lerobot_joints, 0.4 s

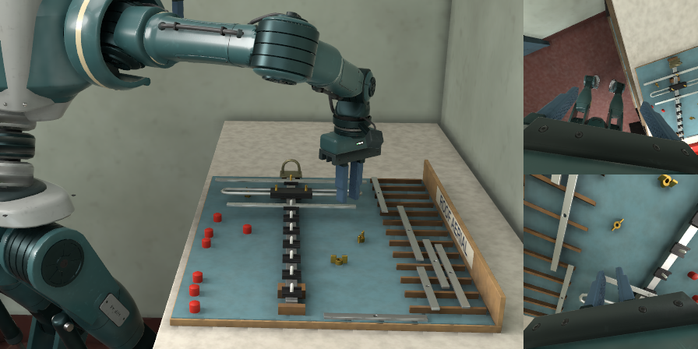R joints 53 95 -74 105 -92 70 122, 326 -503 75, 0 1 -100, -93 36 0, 20. L joints 110 14 -81 101 -68 99 -90, 352 -10 337, 0 0 -100, 0 -100 0, 110. Torso joints 385. Base. Camera -775 -1076 564, 77 54 -34, 57 -82 0
{"right_j1.pos": 53.3, "right_j2.pos": 94.9, "right_j3.pos": -73.9, "right_j4.pos": 105.3, "right_j5.pos": -92.2, "right_j6.pos": 69.6, "right_j7.pos": 122.0, "right_grip.pos": 18, "left_j1.pos": 110.4, "left_j2.pos": 14.1, "left_j3.pos": -81.1, "left_j4.pos": 101.0, "left_j5.pos": -67.6, "left_j6.pos": 99.1, "left_j7.pos": -89.7, "left_grip.pos": 100, "t1.pos": 384.6, "forward.pos": 0.0, "left.pos": 0.0, "turn_left.pos": 0.0}

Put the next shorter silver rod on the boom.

{"right_j1.pos": 53.5, "right_j2.pos": 88.7, "right_j3.pos": -71.6, "right_j4.pos": 84.6, "right_j5.pos": -89.1, "right_j6.pos": 72.0, "right_j7.pos": 134.7, "right_grip.pos": 18, "left_j1.pos": 110.5, "left_j2.pos": 14.1, "left_j3.pos": -81.1, "left_j4.pos": 101.0, "left_j5.pos": -67.6, "left_j6.pos": 99.1, "left_j7.pos": -89.7, "left_grip.pos": 100, "t1.pos": 384.6, "forward.pos": 0.0, "left.pos": 0.0, "turn_left.pos": 0.0}
